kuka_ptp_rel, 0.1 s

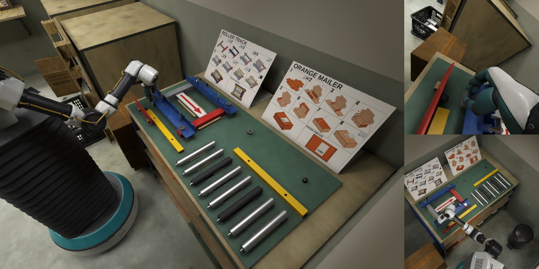R joints 32 17 86 49 -95 -53, 545 -251 62, 1 0 -100, 50 87 0, 18, tips 18 32 123, 24 65 125, 6 66 125, -10 40 66, -21 39 60. Torso joints 332. Base. Camera -34 -1069 757, 53 43 -73, 58 -81 -6

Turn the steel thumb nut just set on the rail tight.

PTP_REL {A1 1.00, A2 -0.09, A3 -1.79, A4 -0.19, A5 0.30, A6 -0.83}
GRIP(21.4)
SET_thumb({thumb_x 0.0, thumb_y -1.6, thumb_z 0.7})
